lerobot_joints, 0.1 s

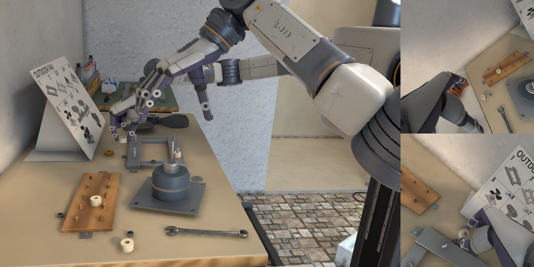R joints 69 42 -70 84 50 -64 42, 687 -230 72, 1 0 -100, 100 4 1, 9, tips 15 30 124, 15 62 126, 7 45 63, -10 43 56, -22 42 51. L joints 79 44 -55 111 58 -98 54, 567 186 258, 0 0 -100, -100 0 0, 96, tips 15 12 123, 21 -106 124, 4 -106 125, -13 -107 122, -28 -104 102. Torso joints 662. Base. Camera 625 777 414, -16 -94 -31, -99 15 6
{"right_j1.pos": 68.8, "right_j2.pos": 41.5, "right_j3.pos": -70.1, "right_j4.pos": 84.0, "right_j5.pos": 49.9, "right_j6.pos": -64.0, "right_j7.pos": 41.9, "right_grip.pos": 10, "right_thumb_x.pos": 14.8, "right_thumb_y.pos": 29.5, "right_thumb_z.pos": 124.4, "right_index_x.pos": 15.5, "right_index_y.pos": 62.5, "right_index_z.pos": 125.8, "right_middle_x.pos": 6.7, "right_middle_y.pos": 45.1, "right_middle_z.pos": 62.8, "right_ring_x.pos": -9.9, "right_ring_y.pos": 43.1, "right_ring_z.pos": 55.7, "right_little_x.pos": -21.7, "right_little_y.pos": 41.6, "right_little_z.pos": 50.6, "left_j1.pos": 78.8, "left_j2.pos": 44.0, "left_j3.pos": -55.5, "left_j4.pos": 110.7, "left_j5.pos": 58.4, "left_j6.pos": -98.2, "left_j7.pos": 54.0, "left_grip.pos": 100, "left_thumb_x.pos": 15.1, "left_thumb_y.pos": 12.0, "left_thumb_z.pos": 123.1, "left_index_x.pos": 21.1, "left_index_y.pos": -105.7, "left_index_z.pos": 124.2, "left_middle_x.pos": 4.0, "left_middle_y.pos": -106.2, "left_middle_z.pos": 125.3, "left_ring_x.pos": -12.5, "left_ring_y.pos": -106.9, "left_ring_z.pos": 121.5, "left_little_x.pos": -28.1, "left_little_y.pos": -104.4, "left_little_z.pos": 102.2, "t1.pos": 662.2, "forward.pos": 0.0, "left.pos": 0.0, "turn_left.pos": 0.0}

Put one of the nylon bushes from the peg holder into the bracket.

{"right_j1.pos": 67.7, "right_j2.pos": 48.2, "right_j3.pos": -68.6, "right_j4.pos": 86.7, "right_j5.pos": 52.7, "right_j6.pos": -63.1, "right_j7.pos": 38.9, "right_grip.pos": 0, "right_thumb_x.pos": 15.8, "right_thumb_y.pos": 38.9, "right_thumb_z.pos": 122.3, "right_index_x.pos": 16.6, "right_index_y.pos": 54.9, "right_index_z.pos": 123.0, "right_middle_x.pos": 6.7, "right_middle_y.pos": 45.2, "right_middle_z.pos": 62.9, "right_ring_x.pos": -10.0, "right_ring_y.pos": 43.4, "right_ring_z.pos": 55.5, "right_little_x.pos": -21.0, "right_little_y.pos": 40.8, "right_little_z.pos": 51.2, "left_j1.pos": 78.7, "left_j2.pos": 43.9, "left_j3.pos": -55.6, "left_j4.pos": 110.7, "left_j5.pos": 58.3, "left_j6.pos": -98.2, "left_j7.pos": 54.0, "left_grip.pos": 100, "left_thumb_x.pos": 15.1, "left_thumb_y.pos": 12.0, "left_thumb_z.pos": 123.1, "left_index_x.pos": 21.1, "left_index_y.pos": -105.7, "left_index_z.pos": 124.2, "left_middle_x.pos": 4.0, "left_middle_y.pos": -106.2, "left_middle_z.pos": 125.3, "left_ring_x.pos": -12.5, "left_ring_y.pos": -106.9, "left_ring_z.pos": 121.5, "left_little_x.pos": -28.1, "left_little_y.pos": -104.4, "left_little_z.pos": 102.2, "t1.pos": 662.7, "forward.pos": 0.0, "left.pos": 0.0, "turn_left.pos": 0.0}
